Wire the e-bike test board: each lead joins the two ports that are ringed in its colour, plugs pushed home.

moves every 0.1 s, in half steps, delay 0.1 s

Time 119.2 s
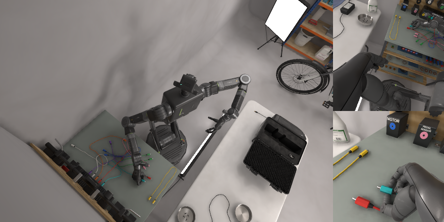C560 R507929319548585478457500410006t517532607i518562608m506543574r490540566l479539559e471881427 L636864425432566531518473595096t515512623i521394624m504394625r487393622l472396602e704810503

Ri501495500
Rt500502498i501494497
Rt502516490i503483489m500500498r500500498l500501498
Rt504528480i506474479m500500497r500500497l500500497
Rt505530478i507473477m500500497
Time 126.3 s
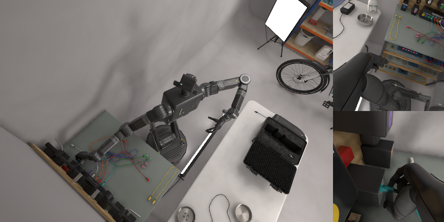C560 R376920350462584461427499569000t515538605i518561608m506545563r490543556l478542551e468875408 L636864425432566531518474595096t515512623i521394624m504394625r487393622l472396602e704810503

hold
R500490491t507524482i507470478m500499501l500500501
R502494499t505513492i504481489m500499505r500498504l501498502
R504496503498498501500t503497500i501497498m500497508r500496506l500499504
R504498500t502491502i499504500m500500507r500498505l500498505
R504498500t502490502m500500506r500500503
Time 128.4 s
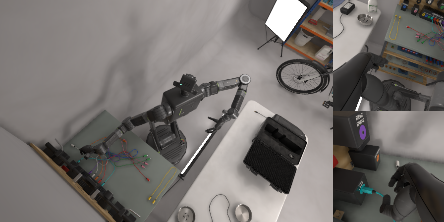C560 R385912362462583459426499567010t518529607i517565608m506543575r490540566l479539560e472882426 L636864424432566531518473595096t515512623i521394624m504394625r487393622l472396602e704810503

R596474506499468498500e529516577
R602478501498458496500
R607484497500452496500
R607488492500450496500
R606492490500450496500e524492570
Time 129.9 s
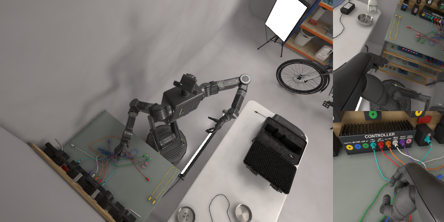C560 R465906357531584455410509456010t518529607i517565608m506543575r490540566l479539560e483877467 L636864425432566531518473595096t515512623i521394624m504394625r487393622l472396602e704810503

R599520480505444496500e482494484
R591524482505446496500e501524473
R584524481504448498500e498524468
R568526484504454498500e483506468
R553528486504462498500e476494472
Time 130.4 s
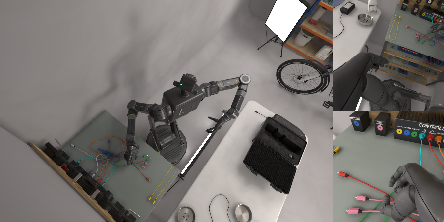C560 R490911354550584478442514420010t518529607i517565608m506543575r490540566l479539560e479877462 L636864425432566531518473595096t515512623i521394624m504394625r487393622l472396602e704810503

R533530491502476499500e484498481
R520524495500488500500
R510514498
hold
hold
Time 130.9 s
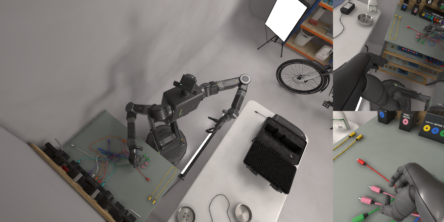C560 R498918352553584490459515410010t518529607i517565608m506543575r490540566l479539560e476877458 L636864425432566531518473595096t515512623i521394624m504394625r487393622l472396602e704810503

hold
R511506490502502499500
R520516482502504499500
R529526478500508500500
R529534478500510500500
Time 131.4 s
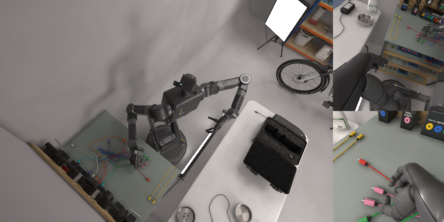C560 R501920350553584489457516411010t518529607i517565608m506543575r490540566l479539560e477879456 L636864425432566531518474595096t515512623i521394624m504394625r487393622l472396602e704810503

R525536484500508500500
R515534489500506500500
R506528495
R501520497
hold
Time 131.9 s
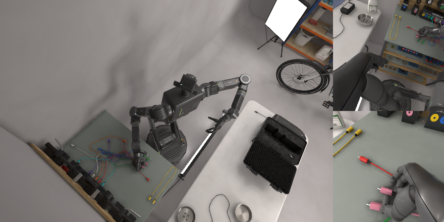C560 R505928347553584486452516414010t518529607i517565608m506543575r490540566l479539560e484886454 L636864425432566531518473595096t515512623i521394624m504394625r487393622l472396602e704810503

hold
hold
Rt500502500i500497500
Rt500505500i501495500
Ri501495500
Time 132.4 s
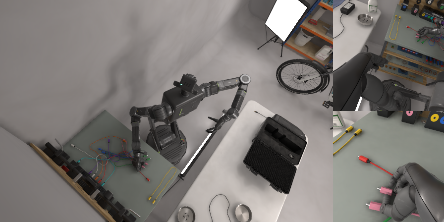C560 R505928347552584486452515414008t518530607i518563608m506543575r490540566l479539560e484886454 L636864425432566531518474595096t515512623i521394624m504394625r487393622l472396602e704810503

Ri501495500
Ri501495500
Rt500502498i500495498m500500499r500500499
Rt502516490i503484489m500500497r500500497l500500498
Rt504528480i506475479
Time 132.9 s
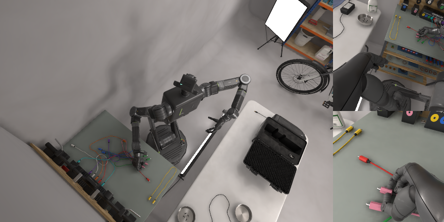C560 R505928347552584486452515414003t518533607i518558608m506544574r490540566l479539560e484886454 L636864425432566531518474595096t515512623i521394624m504394625r487393622l472396602e704810503

Rt505531477i508472475m500500497r500500497l501500497
Rm500500497r500500497
Ri508471474m500500497r500500497l501501498
Rt505530476i508470474m500500497r500500497l501500498
Rm500500497r500500497l500500498
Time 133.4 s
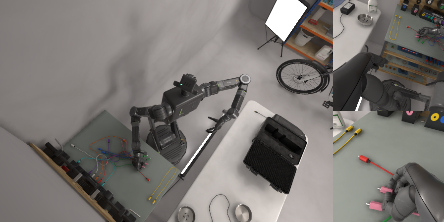C560 R505929347553584486452516414001t517535606i518559609m507544569r490540561l479540556e484886454 L636864425432566531518474595096t515512623i521394624m504394625r487393622l472396602e704810503

hold
R501494497i508469473m500500497r500501497l500500498
R500476496500502500500
R498454492500506500500t505528478i508469474m500500497l500501498
R497438488500514500500t504524482i507471478m500500497r499501498l500501498
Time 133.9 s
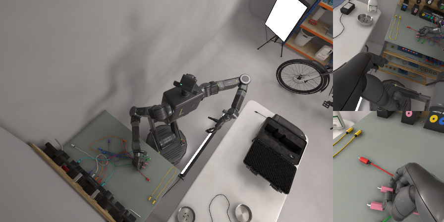C560 R505926347553584485451516414000t517537605i518560609m507544565r491541558l479540553e484886454 L636864425432566531518473595096t515512623i521394624m504394625r487393622l472396602e704810503

R496434482502526499500t503521486i506474482r499501497l500501498
R495440476504540498500t503517489i505478485m500501497l500501498
R492450468504550498500i505478486m500501499r500501499
R489458461504558498500t503521486i505476483m500502500r500502500l500501499
R486464456503564496500t503524483i506475481m500501501l500501500
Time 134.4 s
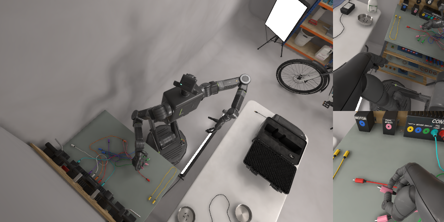C560 R503911341547584471427518434001t518536606i518558609m507545561r490542555l478542550e488891447 L636864425432566531518474595096t515512623i521394624m504394625r487393622l472396602e704810503

R485472450501568497500t504527480i507473478
R482482442501568497500t504529477i507471474e552534398
R480488434503568496500t505530475i508470472e549524389
R476494430503568496500e550514384
R473500422501570497500e552506379
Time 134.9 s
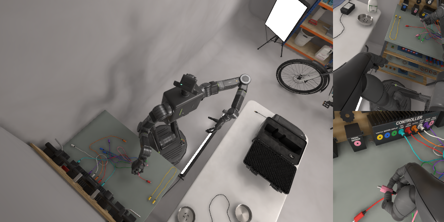C560 R497906326526583450403522486001t518537606i518559609m507546562r490543555l478542550e501901425 L636864425432566531518474595096t515512623i521394624m504394625r487393622l472396602e704810503

R470508417501568497500e549494382
R465514410500566496500e545482380
R460520406498562496500e541470384
R458526405499556498500e534462389
R454530407499548498500e524452396
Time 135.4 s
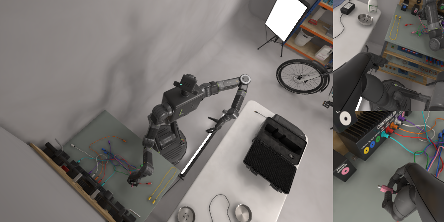C560 R487909304497582443412525541000t518538606i518560609m507546562r490543555l478542550e514899395 L636864424432566531517473595096t515512623i521394624m504394625r487393622l472396602e704810503

R455532417499534498500
R457532427498522501500
R463530440498510501500
R469524453
R476518467
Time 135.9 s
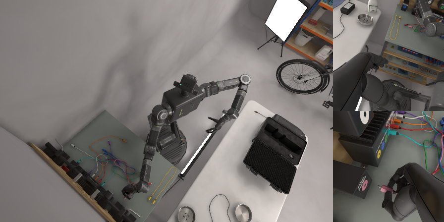C560 R476917285484582445424525560000t518538606i518560609m507546562r490543555l478542550e517887373 L636864424432566531517473595096t515512623i521394624m504394625r487393622l472396602e704810503

R484512479
R493506490500500500500t505527478i508469474
R499500498t504524482i507471478m500500499
Rt503520485i506474482m500501498r500501498l500501499
Rt502517489i505478486
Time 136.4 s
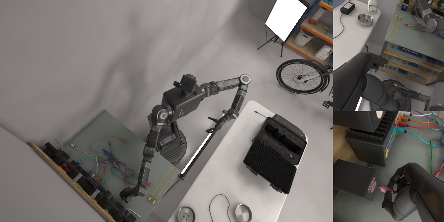C560 R473920281484582445424525560000t518537606i518560609m507546562r490543555l478542550e516883369 L636864424432566531518473595096t515512623i521394624m504394625r487393622l472396602e704810503

Rt502513491i504481489m500500499r500501499l500500499
Rt502514491m500499501r500500501l501499500
R501498502
hold
R499496503
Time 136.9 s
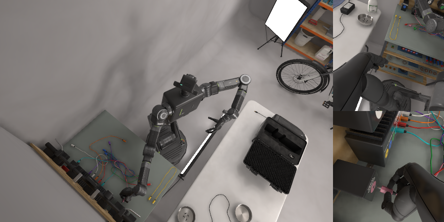C560 R473920281485582445424525560001t518535606i518558609m507545561r490544555l478542550e516883369 L636864424432566531518473595096t515512623i521394624m504394625r487393622l472396602e704810503

hold
R501498502
hold
Rt502516490i504483489m500500501l500500501
R501498497502502499500
R502500495505502496500
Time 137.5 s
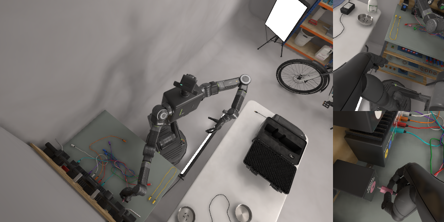C560 R473920281485582445424525560001t518535606i518558609m507545562r490544555l478542550e516883369 L636864424432566531518473595096t515512623i521394624m504394625r487393622l472396602e704810503

R499498494505502496500
R497498493
R495498494
R496498495
R496496495
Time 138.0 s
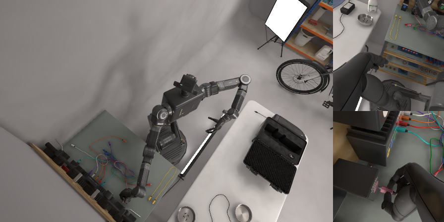C560 R473920280486584448425526561001t518535606i518558609m507545562r490544555l478542550e516880366 L636864424432566531518473595096t515512623i521394624m504394625r487393622l472396602e704810503

R497498495
R496498495t502518489i504482488r500499500
R496498495
Rt503520486i505479485
Rt504523484i506476483
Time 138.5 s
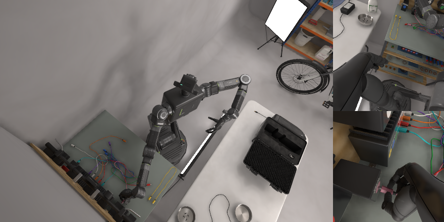C560 R472920279486584448425526561001t517536606i518558609m507545562r490543555l478542550e515878365 L636864424432566531518473595096t515512623i521394624m504394625r487393622l472396602e704810503

Rt504526481i506474479
Rt505528478i507472476
Rt506530475i508470473
R496496497498502501500
R496492497494506505500
